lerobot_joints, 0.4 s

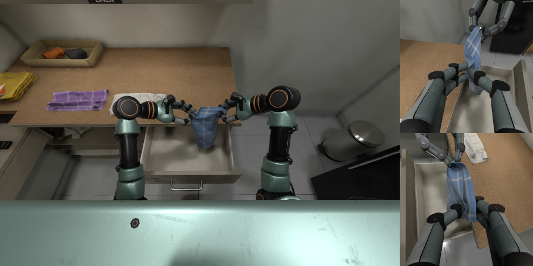R joints 10 -1 122 40 -103 28, 487 -83 938, 32 65 -69, 95 -22 23, 0, tips 0 -5 146, 12 4 147, -12 5 148. L joints 6 -5 119 48 -93 27, 486 35 938, 32 -79 -51, -95 -27 -18, 0, tips 0 12 147, 12 -5 147, -12 -5 147. Torso joints 674. Base. Head 0 60. Camera 120 -1 1418, 50 0 -87, 0 -100 0
{"right_j1.pos": 10.0, "right_j2.pos": -1.2, "right_j3.pos": 122.0, "right_j4.pos": 40.3, "right_j5.pos": -103.5, "right_j6.pos": 27.6, "right_grip.pos": 0, "right_thumb_x.pos": 0.0, "right_thumb_y.pos": -5.2, "right_thumb_z.pos": 145.8, "right_index_x.pos": 11.5, "right_index_y.pos": 4.4, "right_index_z.pos": 147.0, "right_middle_x.pos": -11.5, "right_middle_y.pos": 4.6, "right_middle_z.pos": 147.5, "left_j1.pos": 5.6, "left_j2.pos": -4.7, "left_j3.pos": 118.6, "left_j4.pos": 48.4, "left_j5.pos": -92.9, "left_j6.pos": 26.5, "left_grip.pos": 0, "left_thumb_x.pos": 0.0, "left_thumb_y.pos": 11.5, "left_thumb_z.pos": 146.5, "left_index_x.pos": 11.5, "left_index_y.pos": -4.6, "left_index_z.pos": 147.3, "left_middle_x.pos": -11.5, "left_middle_y.pos": -4.6, "left_middle_z.pos": 147.2, "t1.pos": 673.8, "forward.pos": 0.0, "left.pos": 0.0, "turn_left.pos": 0.0, "pan.pos": 0.0, "tilt.pos": 60.0}

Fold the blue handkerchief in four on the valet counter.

{"right_j1.pos": 10.8, "right_j2.pos": -2.9, "right_j3.pos": 116.8, "right_j4.pos": 36.4, "right_j5.pos": -104.4, "right_j6.pos": 22.5, "right_grip.pos": 0, "right_thumb_x.pos": 0.0, "right_thumb_y.pos": 21.0, "right_thumb_z.pos": 129.5, "right_index_x.pos": 11.5, "right_index_y.pos": -16.1, "right_index_z.pos": 135.7, "right_middle_x.pos": -11.5, "right_middle_y.pos": -17.6, "right_middle_z.pos": 135.3, "left_j1.pos": 6.3, "left_j2.pos": -3.1, "left_j3.pos": 111.8, "left_j4.pos": 51.4, "left_j5.pos": -91.0, "left_j6.pos": 22.6, "left_grip.pos": 0, "left_thumb_x.pos": 0.0, "left_thumb_y.pos": -17.0, "left_thumb_z.pos": 129.8, "left_index_x.pos": 11.5, "left_index_y.pos": 17.5, "left_index_z.pos": 135.4, "left_middle_x.pos": -11.5, "left_middle_y.pos": 17.0, "left_middle_z.pos": 135.4, "t1.pos": 673.8, "forward.pos": -0.1, "left.pos": -0.2, "turn_left.pos": 0.0, "pan.pos": 0.0, "tilt.pos": 60.0}
